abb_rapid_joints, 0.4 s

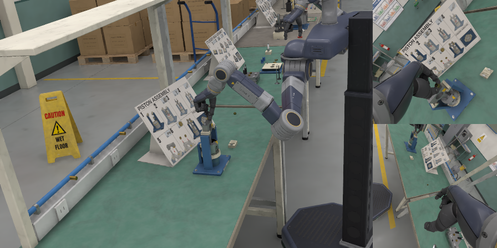R joints 83 94 -44 98 126 -102 -27, 342 -304 353, 0 0 -100, 50 87 0, 49, tips 15 3 125, 15 90 125, 6 44 74, -10 40 66, -22 39 60. L joints 103 68 -51 102 82 -95 -13, 337 496 218, 1 0 -100, -100 3 -1, 0, tips 8 -36 125, 22 -54 126, 7 -44 69, -10 -42 62, -22 -41 56. Torso joints 547. Base. Camera -644 1756 874, 61 -69 -39, -78 -61 -13
T_ROB_R: MoveAbsJ [83.5,94.3,-44.5,97.9,126.1,-102.2,-27.3], vmax, fine, tool0;
T_ROB_R: g_MoveTo 48.6;
T_ROB_R: Set_thumb [14.9,3.4,124.5];
T_ROB_R: Set_index [14.9,90.4,125.4];
T_ROB_R: Set_middle [6.4,43.6,74.0];
T_ROB_R: Set_ring [-10.1,40.2,65.9];
T_ROB_R: Set_little [-21.7,39.2,59.7];
T_ROB_L: MoveAbsJ [103.1,68.0,-50.5,102.2,82.2,-94.8,-13.4], vmax, fine, tool0;
T_ROB_L: g_MoveTo 0.0;
T_ROB_L: Set_thumb [8.3,-36.0,124.9];
T_ROB_L: Set_index [22.4,-54.4,126.5];
T_ROB_L: Set_middle [6.8,-44.5,69.4];
T_ROB_L: Set_ring [-9.7,-42.3,61.6];
T_ROB_L: Set_little [-21.6,-41.1,55.6];
Set_torso [547.2];
Set_base [0.0,0.0,0.0];

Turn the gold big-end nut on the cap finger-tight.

T_ROB_R: g_MoveTo 49.1;
T_ROB_R: Set_thumb [14.5,3.4,124.5];
T_ROB_R: Set_index [15.1,90.9,125.3];
T_ROB_R: Set_middle [6.4,43.8,73.7];
T_ROB_R: Set_ring [-10.1,39.6,65.2];
T_ROB_R: Set_little [-21.1,39.4,58.7];
T_ROB_L: MoveAbsJ [103.1,67.9,-50.6,102.1,82.2,-94.8,-13.5], vmax, fine, tool0;
T_ROB_L: g_MoveTo 0.8;
T_ROB_L: Set_thumb [3.4,-33.8,124.7];
T_ROB_L: Set_index [28.2,-55.8,125.4];
T_ROB_L: Set_middle [6.8,-44.4,69.5];
T_ROB_L: Set_ring [-9.8,-42.3,61.8];
T_ROB_L: Set_little [-21.0,-41.1,54.8];
Set_base [0.0,0.1,0.0];
